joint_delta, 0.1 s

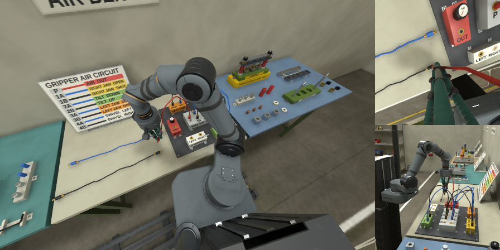R joints 25 -86 25 99 -22 70 12, 378 234 117, 1 -8 -100, 53 -84 7, 12. Torso joints 741. Base. Head -13 55. Camera 10 153 715, 56 -13 -82, -22 -98 0

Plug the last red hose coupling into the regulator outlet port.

R441539517481330614553488 B500500500
